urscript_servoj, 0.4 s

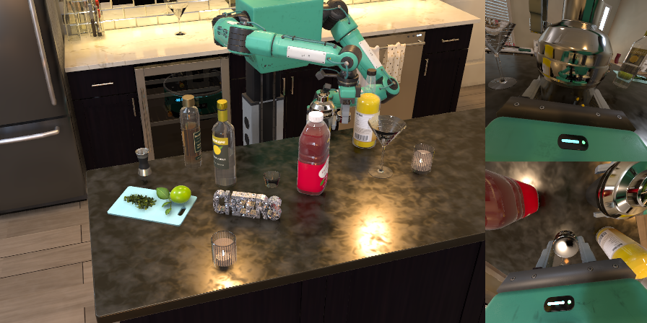R joints 104 14 -105 64 108 -86 -15, 720 -63 197, -1 0 -100, -89 45 1, 46. L joints 43 21 -74 111 -34 -50 -104, 603 -84 109, 87 -50 0, -50 -87 -1, 79. Torso joints 841. Base. Camera 2135 -982 1042, -80 31 -52, 37 93 -2
servoj([1.8202, 0.2371, -1.8257, 1.1138, 1.8764, -1.5068, -0.2653]) # right
rq_move(149) # right
servoj([0.7545, 0.3713, -1.2964, 1.9291, -0.5889, -0.8727, -1.8103]) # left
rq_move(71) # left
set_torso([0.841])
set_base([0.000, 0.000, 0.0000])

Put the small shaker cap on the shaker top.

servoj([1.9314, 0.2350, -1.7772, 1.2906, 1.9432, -1.5603, -0.0852]) # right
rq_move(172) # right
rq_move(93) # left
set_base([0.000, 0.000, 0.0004])
